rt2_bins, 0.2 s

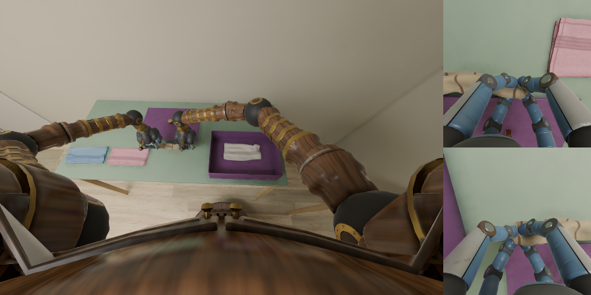R 585 228 889, -4 3 -100, 73 69 -1, 4, tips 0 -10 175, 16 0 174, 0 14 173, -8 1 174. L 588 455 888, -4 -2 -100, -69 73 1, 7, tips 0 14 177, 12 1 177, 0 -13 177, -12 1 177. Base. Head 0 62. Camera 102 5 1785, 46 0 -89, 0 -100 0

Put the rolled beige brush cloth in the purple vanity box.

0 126 127 140 128 130 128 255 128 128 128 128 128 128 128 128 128 128 128 128 127 127 140 127 130 128 254 128 128 128 128 128 128 128 128 128 128 128 128 128 128 128 128 128
